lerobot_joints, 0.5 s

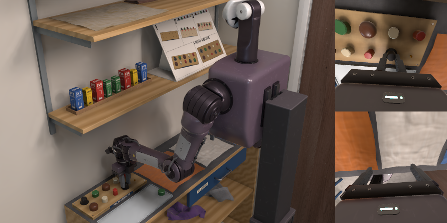R joints -7 -8 20 104 -45 -97 24, 392 -264 922, 0 0 -100, 0 -100 0, 110. L joints 16 -1 -6 68 -10 -83 16, 525 169 862, 0 0 -100, 1 -100 0, 24. Torso joints 916. Base. Camera -576 1154 1966, 58 -68 -45, -76 -65 -1
{"right_j1.pos": -6.6, "right_j2.pos": -7.8, "right_j3.pos": 20.3, "right_j4.pos": 103.9, "right_j5.pos": -45.1, "right_j6.pos": -96.9, "right_j7.pos": 23.7, "right_grip.pos": 100, "left_j1.pos": 15.8, "left_j2.pos": -0.6, "left_j3.pos": -6.5, "left_j4.pos": 67.7, "left_j5.pos": -9.8, "left_j6.pos": -83.2, "left_j7.pos": 16.4, "left_grip.pos": 21, "t1.pos": 916.1, "forward.pos": 0.0, "left.pos": 0.0, "turn_left.pos": 0.0}

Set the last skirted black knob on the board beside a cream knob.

{"right_j1.pos": -6.6, "right_j2.pos": -7.7, "right_j3.pos": 20.2, "right_j4.pos": 103.8, "right_j5.pos": -45.0, "right_j6.pos": -96.8, "right_j7.pos": 23.8, "right_grip.pos": 100, "left_j1.pos": 15.9, "left_j2.pos": -0.7, "left_j3.pos": -6.4, "left_j4.pos": 67.7, "left_j5.pos": -10.1, "left_j6.pos": -83.5, "left_j7.pos": 16.1, "left_grip.pos": 36, "t1.pos": 916.4, "forward.pos": -0.1, "left.pos": 0.0, "turn_left.pos": 0.0}
